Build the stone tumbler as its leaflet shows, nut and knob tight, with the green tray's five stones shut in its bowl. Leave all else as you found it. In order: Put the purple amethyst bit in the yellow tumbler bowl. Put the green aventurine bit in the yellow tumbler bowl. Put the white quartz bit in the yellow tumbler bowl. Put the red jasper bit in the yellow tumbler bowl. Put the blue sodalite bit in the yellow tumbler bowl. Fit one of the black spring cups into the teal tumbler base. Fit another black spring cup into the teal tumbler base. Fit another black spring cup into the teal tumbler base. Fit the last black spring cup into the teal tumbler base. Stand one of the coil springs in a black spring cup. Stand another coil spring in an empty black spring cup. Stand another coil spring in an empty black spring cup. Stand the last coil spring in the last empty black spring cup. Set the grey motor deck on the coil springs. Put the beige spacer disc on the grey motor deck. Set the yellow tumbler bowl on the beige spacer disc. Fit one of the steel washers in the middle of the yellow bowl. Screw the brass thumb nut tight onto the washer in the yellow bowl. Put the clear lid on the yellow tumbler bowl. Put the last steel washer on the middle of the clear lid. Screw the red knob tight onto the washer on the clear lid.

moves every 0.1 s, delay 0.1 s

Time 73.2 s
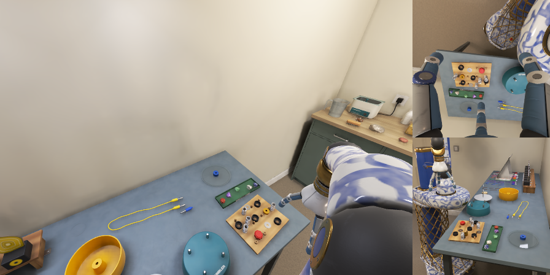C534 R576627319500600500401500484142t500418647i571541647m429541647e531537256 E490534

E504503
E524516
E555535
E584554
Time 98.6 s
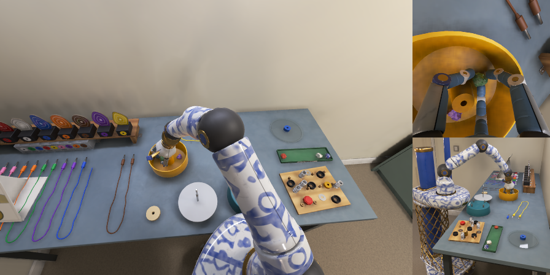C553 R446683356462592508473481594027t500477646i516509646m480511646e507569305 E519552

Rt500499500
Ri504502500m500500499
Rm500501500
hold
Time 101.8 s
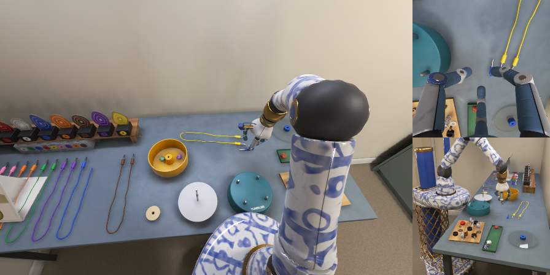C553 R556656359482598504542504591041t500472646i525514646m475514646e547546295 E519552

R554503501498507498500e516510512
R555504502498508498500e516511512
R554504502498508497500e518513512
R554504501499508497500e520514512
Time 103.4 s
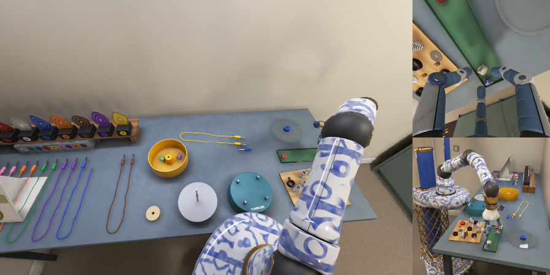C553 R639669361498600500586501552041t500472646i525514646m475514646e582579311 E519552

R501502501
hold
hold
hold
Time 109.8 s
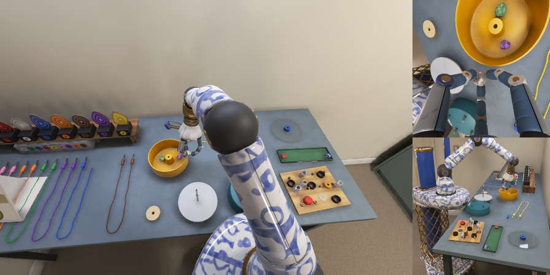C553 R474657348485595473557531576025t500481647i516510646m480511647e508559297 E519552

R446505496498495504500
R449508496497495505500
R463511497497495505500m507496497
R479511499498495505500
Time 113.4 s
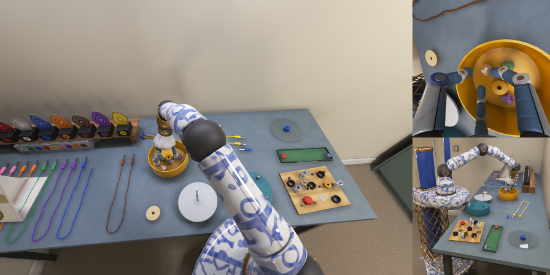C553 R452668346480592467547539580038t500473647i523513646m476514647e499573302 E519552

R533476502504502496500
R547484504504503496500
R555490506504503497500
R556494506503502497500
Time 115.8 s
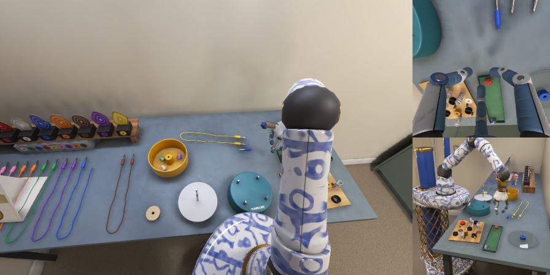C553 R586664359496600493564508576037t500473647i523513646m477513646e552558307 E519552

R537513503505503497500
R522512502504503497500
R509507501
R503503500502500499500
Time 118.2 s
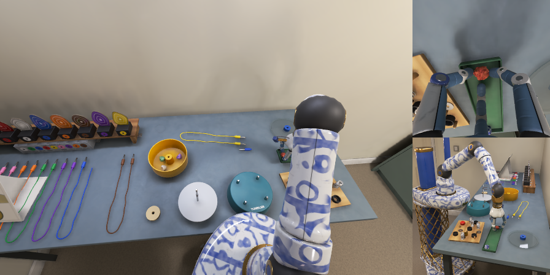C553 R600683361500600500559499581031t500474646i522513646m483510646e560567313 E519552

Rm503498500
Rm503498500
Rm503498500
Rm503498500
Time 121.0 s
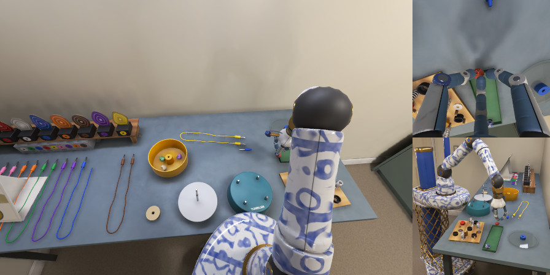C553 R583671361500600509565493576011t500479645i516509645m498501644e550554304 E519552

R444487500503503501500t500503501i499500501e468484485
R443489500503503501500e468487486
R443490500503502501500t500504500i497499501e471489485
R443490500503502501500t500505500i497498500
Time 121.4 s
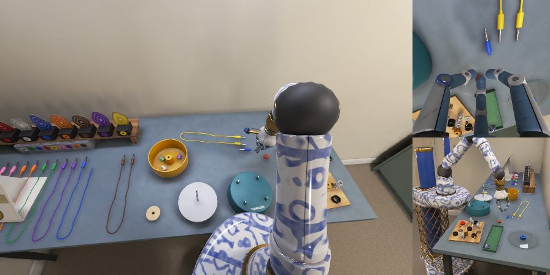C553 R559667361499599514568490573011t500482646i515509646m496502646e537548297 E519552

R458493500502502501500t500505500i497498500
R481498500t500504500i496498500
Rt500505500i496498500
Rt500505500i496498500
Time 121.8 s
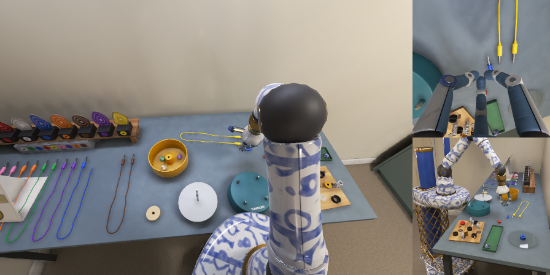C553 R548665362499599516569489571004t500488647i512507646m496502646e532547294 E519552

R500499500t500505500i496498500
Rt500505500i496497500
Rt500506500i496497500
Ri495497500m501499500
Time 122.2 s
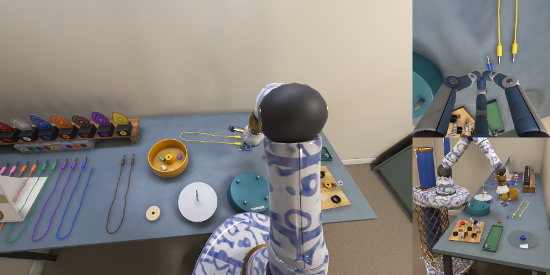C553 R548665362499599516569489571001t500491648i509505647m495504647e532547294 E519552

Rt500503499i497499499m502498499
Rt500506496i493496496m506495496
Rt500506497i494497497m506495497
Ri493496496m506495496
Rm506495497
Rt500506497
hold
Ri494497497m505496497
R501500500t500505497m505496496
R508501501499503500500
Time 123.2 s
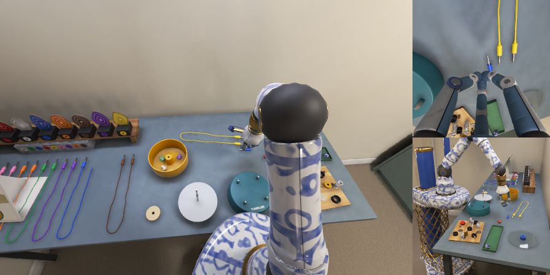C553 R548665362499599516569489572000t500493648i508504647m495504648e532547294 E519552

R518502501497506501500
R531503502495509501500t500499498i499500498m500499498
R540504504493512501500t500487500i509505499m489506500
R541505504492514500500t500481499i517510499m481510500
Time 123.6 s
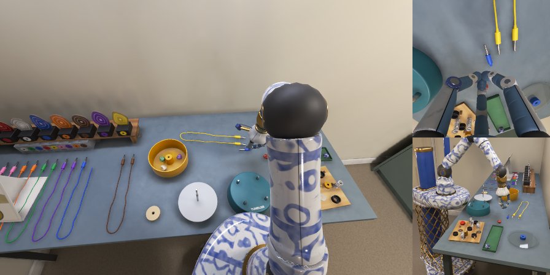C553 R559666363499600510578495563003t500490646i509505646m494505646e536550299 E519552

R538506503492514500500t500480500i517510500m481511500
R525505502494511500500m487507500
R513503501496508500500t500495500i505503500
hold
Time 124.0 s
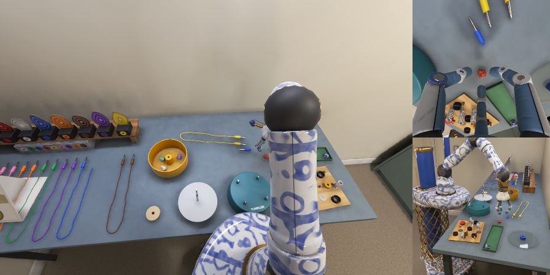C553 R571668363499600501587500549041t500471646i525514646m476515646e539556306 E519552

R501501500499502499500t500501500m499500500
hold
hold
hold
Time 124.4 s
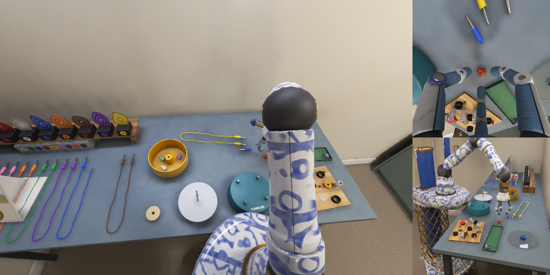C553 R571668363500600500588500548041t500472647i525514646m475515647e538557306 E519552

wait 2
R503507498
R508515496
R512524494
R514529493
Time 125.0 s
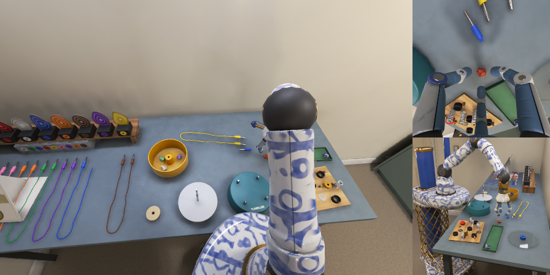C553 R573673362500600500588500548041t500472647i525514646m475515647e540559308 E519552

R509527495
R504521498
R500515499
R500511500
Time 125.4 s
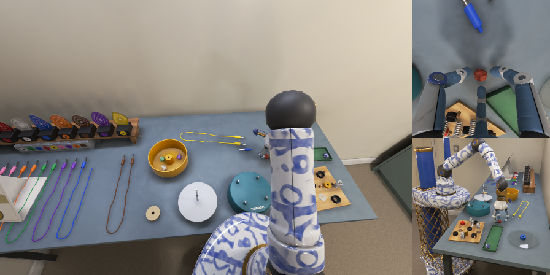C553 R576683360500600499588500548041t500472647i525514646m475515647e543564312 E519552

R500505500
Rt500503500i498500500m502499500
R500503500500500501500t500505500i496499501m503498501
hold
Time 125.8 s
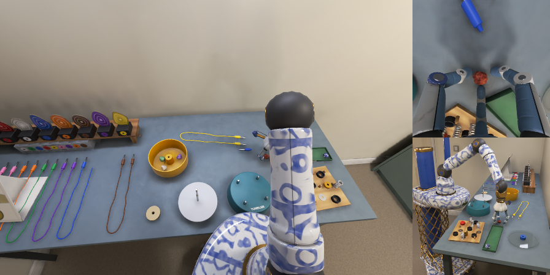C553 R577685360501600500588500548040t500473646i524513646m475514646e544564313 E519552

R499503500t500505500m503498501
Rt500505500i496498500m504498500
Rt500505500i495498500m504498500
Rt500505500m504498500
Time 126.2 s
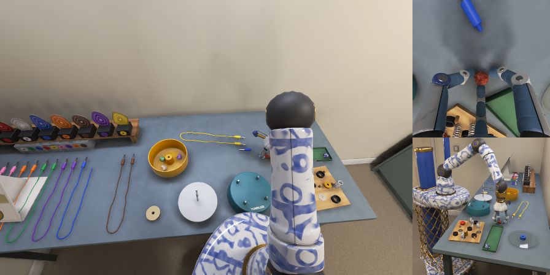C553 R577684361500600500588500548031t500479647i521512646m478512646e544564313 E519552

Rt500505500i496498500m504498500
Rt500505500i496497500m504498500
Rt500501500i500499500m501500500
Rt500503498i496497498m504498498
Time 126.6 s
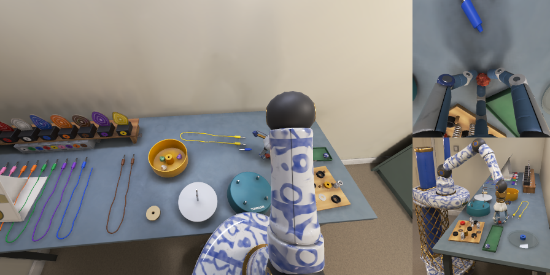C553 R577684361500600500588500548024t500483647i518511647m480511647e544564313 E519552

Rt500504497i494496497m506497497
Rt500505498m507496498
Ri494496498
hold
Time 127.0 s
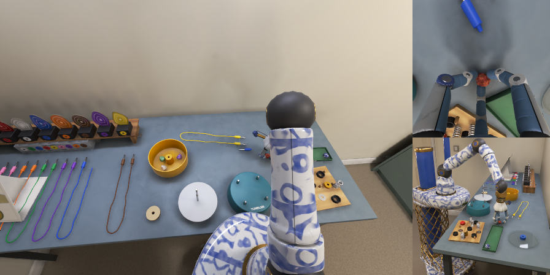C553 R577685361500600500588500548023t500484646i517510646m481511646e544564313 E519552

hold
hold
R499496500
R497489499501500500500
R488479500503499500500
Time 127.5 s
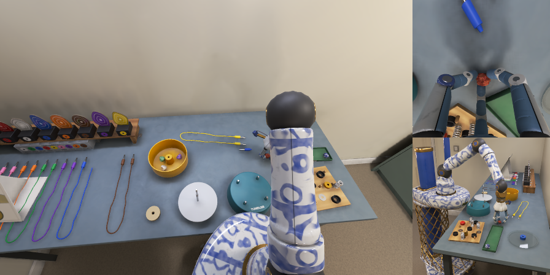C553 R576683360500600500588500548023t500484646i517510646m481511647e543563311 E519552

R476473500505498501500
R463475500506498501500
R454480500506498501500e475480479
R448483501505499500500e472485480
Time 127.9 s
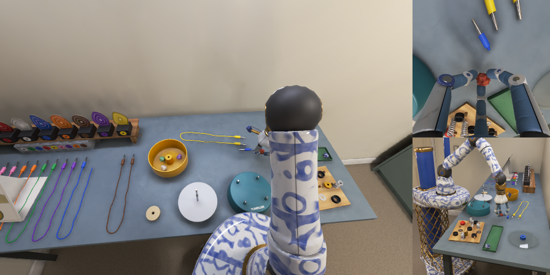C553 R562673361499600509587496550023t500484646i517510646m481511647e536554303 E519552

R447485501504499500500e474488481
R448488501503499501500e476491483
R448489500503499501500
R447490501503499500500
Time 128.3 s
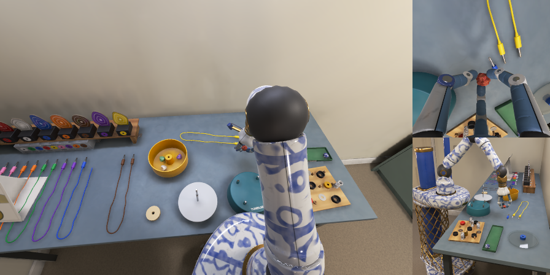C553 R539667362499599515586494551023t500484646i517510646m481511647e525549295 E519552

R448491501503499500500i493497497m506497497
R447492501503499501500
R447492501504499501500
R447493501504498500500
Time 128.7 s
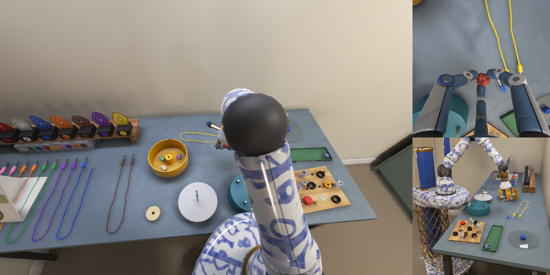C553 R517664362498598520585491552023t500484646i517510646m481511646e515548288 E519552

R447494501503498500500
R447495501503499501500
R447495501503499501500
R447496500504499500500e472511487
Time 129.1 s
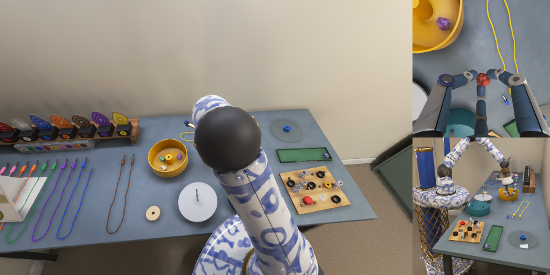C553 R494661363497597524584489553023t500484646i517510646m481511646e505551284 E519552

R447497500504499500500e471513487
R447498501504499500500
R448499501505499500500
R448501501506498501500
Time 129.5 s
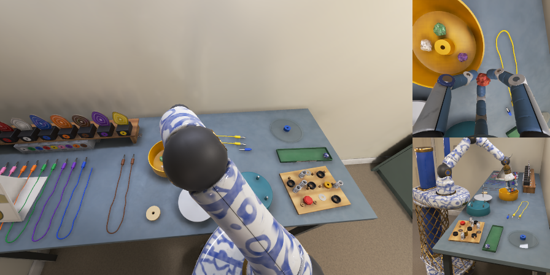C553 R471660364498595530583485553023t500484646i517511646m481511646e492557279 E519552

R452503501506498501500
R465506500506498500500
R478507500505498500500
R490505500504499501500
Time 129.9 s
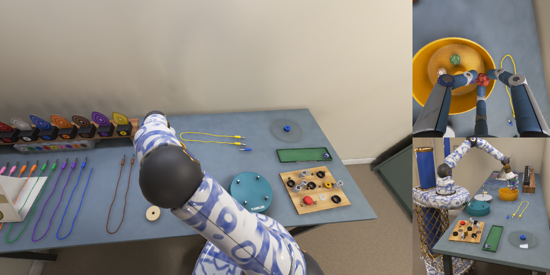C553 R456662365497593537582481554023t500484646i517511646m481511646e485563276 E519552

hold
hold
hold
hold
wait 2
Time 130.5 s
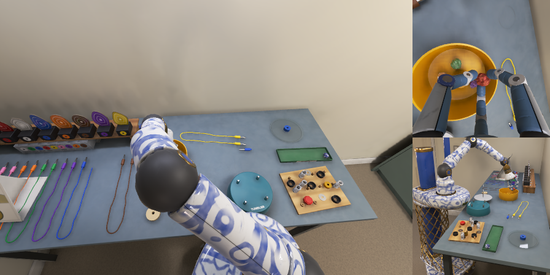C553 R455663365496592539582481554023t500484646i517511646m481511646e484564275 E519552

R500508499
R501516499
R501526499
R501531500
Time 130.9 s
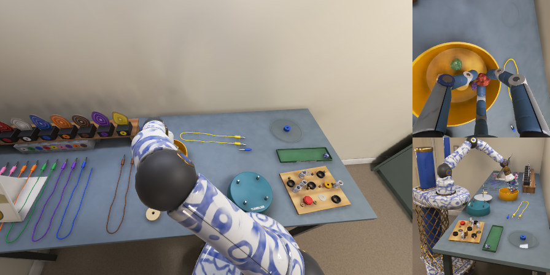C553 R455669364496592539582481554023t500484646i517511646m481511646e483566277 E519552

R500528500
R500520500
R500513500
R500510499t500503499i495498498m505498498
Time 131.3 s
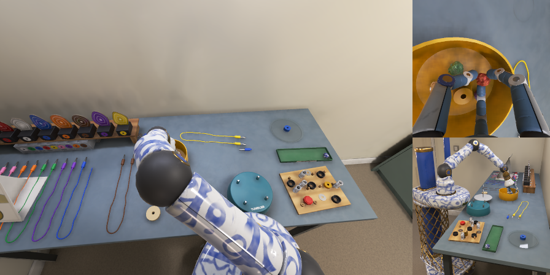C553 R455678365496592539582481554023t500484646i517511646m481511646e481571279 E519552

R500506499t500501499i498499499m502499499
Rt500499500i501500500m499500500
Rt500499500i501501500m499501500
Rt500498500i502501500m498501500
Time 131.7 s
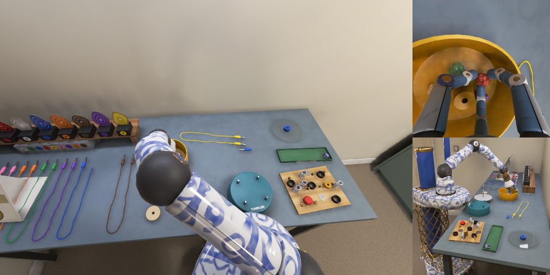C553 R455680364496592539582481554025t500483646i518511647m480511647e481572280 E519552

Rt500497500i502501500m498501500
Rt500494500i503502500m497502500
Rt500494500i503501500m498501500
Rm500501500
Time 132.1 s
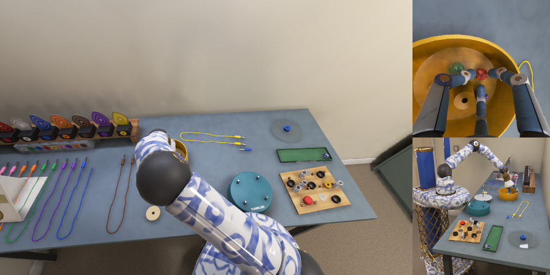C553 R455680364496592539582481554033t500477646i521513646m477513647e481572280 E519552

Rm501500500
Rt500499500
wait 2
R500490500
R501479500
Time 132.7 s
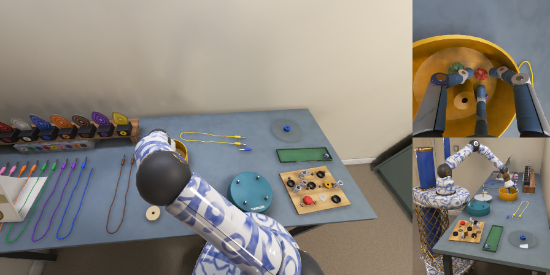C553 R455679364496592539582481554034t500475646i522513647m478513646e481571279 E519552

R501471500
R500468500
R501471501498503501500
R504476501496506503500t500497500i503501500m498501500
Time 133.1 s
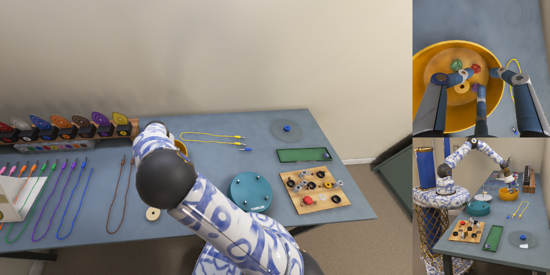C553 R455666364496592538583482553034t500475646i522513647m478513646e484565276 E519552

R511483503494511505500
R520488504493514506500i502501500
R530491506492516507500
R539494507492516507500
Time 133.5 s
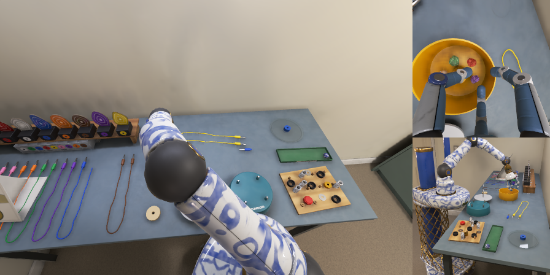C553 R463661366494595530592494538039t500472646i524514647m476514647e490560280 E519552

R547496508492515506500
R551498509492515506500e521492517
R554500509492515505500
R555501509492514504500
